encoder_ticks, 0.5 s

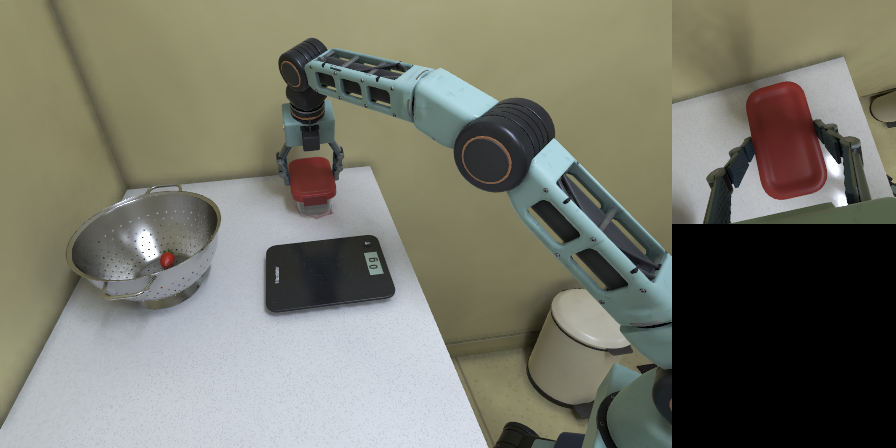R joints 2 49 -7 41 -7 75 -141, 740 -121 979, 25 -24 -94, -70 -71 0, 97. Torso joints 219. Camera 205 463 1431, 50 -62 -60, -79 -61 -4
2072,2605,1968,2512,1964,2897,449,97,219

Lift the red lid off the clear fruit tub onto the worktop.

2072,2605,1968,2512,1964,2897,449,87,219
